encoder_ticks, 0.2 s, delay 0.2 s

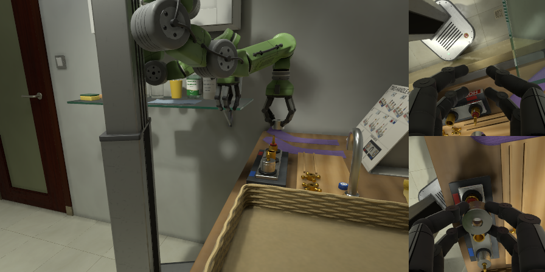R joints -35 -26 81 49 133 130 -160, 401 25 155, 1 0 -100, 84 -54 1, 20, tips 19 -18 146, 18 19 146, -18 19 146, -18 -18 146. L joints -10 -59 55 122 75 -165 -50, 243 170 190, 0 0 -100, 70 71 0, 24, tips 18 20 147, 18 -20 147, -18 -20 147, -18 20 147. Torso joints 840. Base. Camera 63 -847 345, 8 96 -26, 100 -8 -1
1652,1749,2970,2608,3559,3528,229,20,19,-18,146,18,19,146,-18,19,146,-18,-18,146,1936,1373,2676,3439,2899,175,1478,24,18,20,147,18,-20,147,-18,-20,147,-18,20,147,840,0,0,2048

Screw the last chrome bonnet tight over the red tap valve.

1642,1722,2961,2626,3578,3506,209,6,18,-6,141,18,-1,138,-18,2,139,-18,1,138,1935,1374,2674,3441,2898,176,1478,24,18,20,147,18,-20,147,-18,-20,147,-18,20,147,840,0,0,2048
